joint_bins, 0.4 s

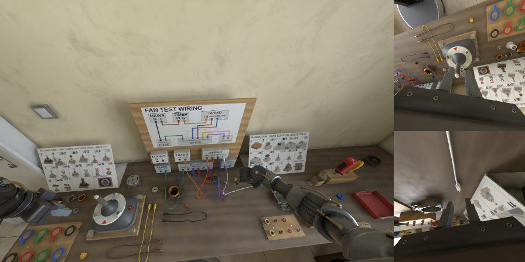R joints 29 31 -51 70 -37 -85 149, 513 -429 66, 17 -64 -75, 97 26 0, 28. L joints 110 89 -114 138 -76 -7 110, 326 449 352, 17 -10 -98, 47 88 -1, 28. Torso joints 921. Base. Camera 134 -6 864, 74 -6 -67, -7 -100 0

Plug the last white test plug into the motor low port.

129 127 127 124 130 131 128 64 128 128 128 128 128 128 128 64 128 128 128 128
